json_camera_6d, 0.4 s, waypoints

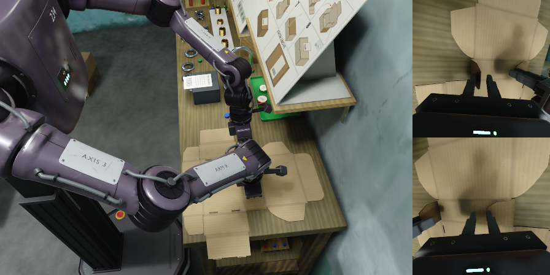R 147 158 1009, 16 40 90, 11 90 -42, 24. L 135 41 1063, 19 80 58, 2 58 -81, 24. Base. Camera 916, -8 -63 -77
{"right": {"position": [0.147, 0.158, 1.009], "rotation": [0.980, -0.169, -0.103, 0.111, 0.900, -0.422], "gripper": 0.024}, "left": {"position": [0.135, 0.041, 1.063], "rotation": [0.982, -0.162, -0.097, 0.016, 0.584, -0.812], "gripper": 0.024}, "base": [0.000, 0.000, 0.000]}

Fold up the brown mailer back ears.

{"right": {"position": [0.147, 0.163, 1.013], "rotation": [0.981, -0.167, -0.101, 0.110, 0.900, -0.421], "gripper": 0.024}, "left": {"position": [0.140, 0.078, 1.070], "rotation": [0.982, -0.162, -0.098, 0.016, 0.584, -0.812], "gripper": 0.024}, "base": [0.000, 0.000, 0.000]}
